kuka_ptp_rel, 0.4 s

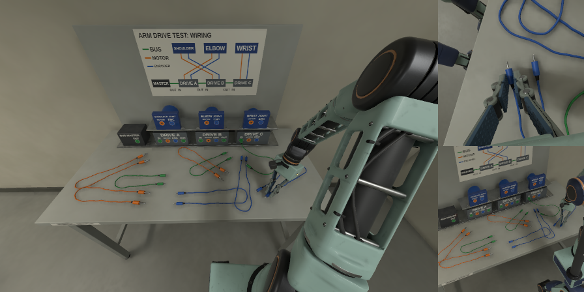R joints 31 31 14 117 3 46 -148, 389 -78 45, -17 23 -96, 79 61 0, 11. Torso joints 321. Base. Camera 3 139 664, 74 3 -67, 4 -100 0

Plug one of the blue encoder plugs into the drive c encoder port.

PTP_REL {A1 -6.48, A2 -3.85, A3 -3.84, A4 -8.86, A5 2.73, A6 6.63, A7 23.69}
GRIP(0.0)
